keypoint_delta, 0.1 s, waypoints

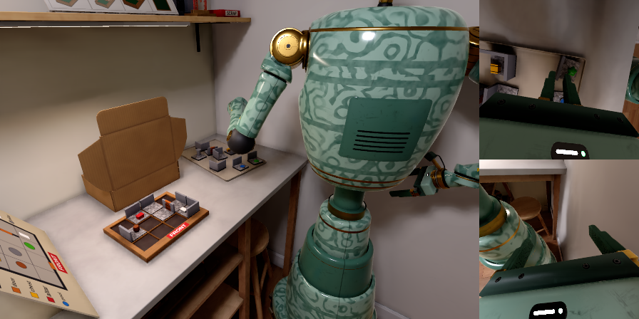R 589 533 857, -55 53 65, 62 -26 74, 110. L 42 513 1155, 24 95 18, 64 -2 -77, 17. Base. Camera 1411, 0 45 89, 100 1 0

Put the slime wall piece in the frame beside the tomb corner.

R500500500500499499499499500 L511504509503499499508498502 B500500500
